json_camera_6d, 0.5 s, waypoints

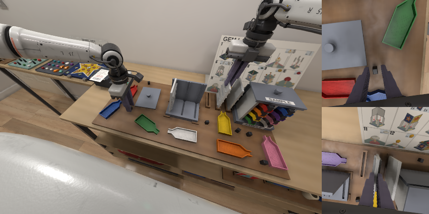R 311 -111 490, 0 63 78, 96 22 -18, 7. L -157 -3 547, 0 63 78, -16 77 -62, 30. Base. Camera 1261, 0 -63 -78
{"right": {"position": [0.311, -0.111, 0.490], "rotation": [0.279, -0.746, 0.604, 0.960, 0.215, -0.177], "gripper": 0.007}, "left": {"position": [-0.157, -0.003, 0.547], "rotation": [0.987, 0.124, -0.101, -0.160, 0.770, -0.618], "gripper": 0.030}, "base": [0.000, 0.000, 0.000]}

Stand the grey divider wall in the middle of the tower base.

{"right": {"position": [0.304, -0.120, 0.467], "rotation": [0.279, -0.747, 0.604, 0.960, 0.215, -0.177], "gripper": 0.000}, "left": {"position": [-0.157, -0.003, 0.547], "rotation": [0.988, 0.122, -0.099, -0.158, 0.769, -0.619], "gripper": 0.030}, "base": [0.000, 0.000, 0.000]}
